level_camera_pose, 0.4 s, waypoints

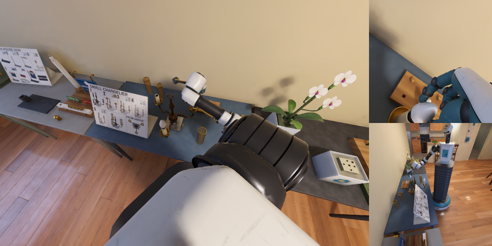R 63 565 552, 0 100 0, 27 0 96, 7, tips 1 31 124, 29 61 125, 7 45 69, -10 41 62, -22 40 56. Base. Head -44 57. Camera 1547, 0 84 54, 100 0 0
R516641388500600500527500596007t500500500i500500500m500500500r500500500l500500500 B500500500 E500500

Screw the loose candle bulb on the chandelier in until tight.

R516641388500600500527500596000t516508497i489493497m500500499l501500500 B501500500
